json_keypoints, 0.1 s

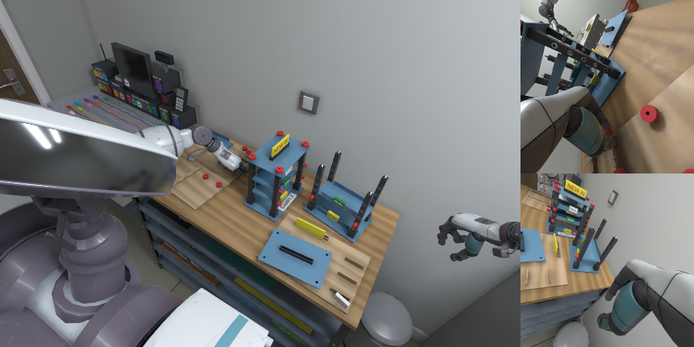R 710 -553 206, 1 1 -100, 74 67 1, 16, tips 22 32 153, 23 84 155, 9 54 92. L 795 263 41, 48 -1 -88, 2 100 0, 3, tips 22 -41 153, 24 -75 154, 9 -54 92. Base. Camera 16 -265 890, 66 34 -67, 50 -86 5
{"right": {"points": [709.0, -554.1, 325.7, 696.1, -564.7, 205.5, 723.2, -540.4, 205.9], "thumb": [21.8, 32.4, 153.4], "index": [22.6, 84.1, 154.7], "middle": [8.8, 54.3, 92.5]}, "left": {"points": [737.5, 264.5, 145.9, 795.4, 274.9, 40.6, 794.9, 251.9, 40.6], "thumb": [21.6, -41.2, 153.4], "index": [23.9, -74.7, 154.2], "middle": [8.7, -54.3, 92.1]}, "base": [0.0, 0.0, 0.000]}

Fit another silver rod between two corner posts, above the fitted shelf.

{"right": {"points": [709.4, -554.0, 325.6, 696.5, -564.6, 205.4, 723.5, -540.3, 205.9], "thumb": [21.6, 32.1, 153.2], "index": [22.5, 84.7, 154.7], "middle": [8.8, 54.3, 92.6]}, "left": {"points": [737.8, 264.1, 145.1, 795.6, 272.7, 39.8, 795.2, 252.7, 39.8], "thumb": [22.4, -56.1, 148.5], "index": [25.8, -62.2, 150.3], "middle": [8.7, -53.2, 89.0]}, "base": [0.0, -0.2, 0.000]}
